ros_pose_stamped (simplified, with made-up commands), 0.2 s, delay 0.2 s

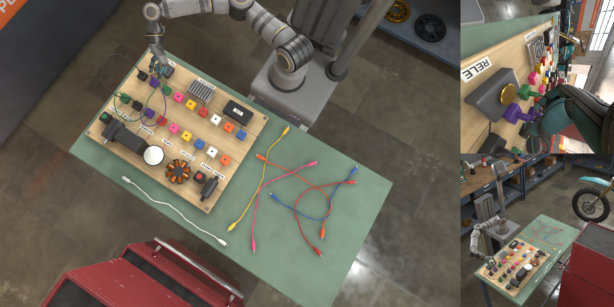R 341 -428 61, 66 -17 -73, 25 97 0, 17, tips 12 19 104, 13 60 106, 6 36 62. Base. Camera 685 124 1159, -20 -12 -97, -53 85 0
pose: {position: {x: 0.3415, y: -0.4276, z: 0.0614}, orientation: {x: 0.115, y: 0.922, z: -0.048, w: 0.367}}
gripper: {position: 0.0165}
thumb: {thumb_x: 0.0124, thumb_y: 0.0191, thumb_z: 0.1045}
index: {index_x: 0.0126, index_y: 0.0600, index_z: 0.1055}
middle: {middle_x: 0.0055, middle_y: 0.0364, middle_z: 0.0616}
base: {forward: 0.0000, left: 0.0000, turn_left: 0.000}

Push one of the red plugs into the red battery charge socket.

pose: {position: {x: 0.3249, y: -0.4229, z: 0.0809}, orientation: {x: 0.115, y: 0.922, z: -0.048, w: 0.367}}
gripper: {position: 0.0164}
thumb: {thumb_x: 0.0127, thumb_y: 0.0193, thumb_z: 0.1040}
index: {index_x: 0.0126, index_y: 0.0591, index_z: 0.1054}
middle: {middle_x: 0.0055, middle_y: 0.0365, middle_z: 0.0619}
base: {forward: -0.0001, left: -0.0001, turn_left: 0.000}
